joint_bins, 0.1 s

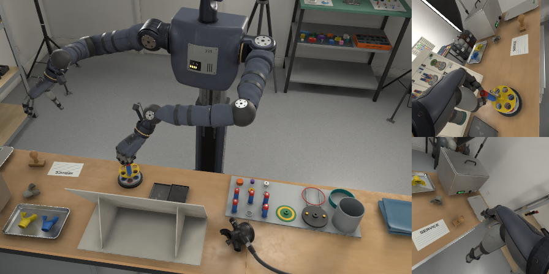R joints -7 71 21 114 44 -93 60, 440 -541 234, 0 0 -100, 65 -76 0, 96, tips 15 -12 123, 21 106 124, 4 106 125, -13 107 122, -28 104 102. L joints 79 2 -97 86 48 -57 57, 512 -173 130, 1 -3 -100, -77 64 -3, 4, tips 16 -34 124, 16 -62 125, 6 -45 63, -10 -43 56, -22 -41 51. Torso joints 829. Base. Camera 1375 335 1112, -73 -18 -66, -26 96 3

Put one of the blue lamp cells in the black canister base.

128 128 128 128 128 128 128 255 128 128 128 128 128 128 128 128 128 128 128 128 128 128 128 127 128 127 129 123 128 130 0 128 128 128 128 128 128 128 128 128 128 128 128 128 128 128 128 128 128 128
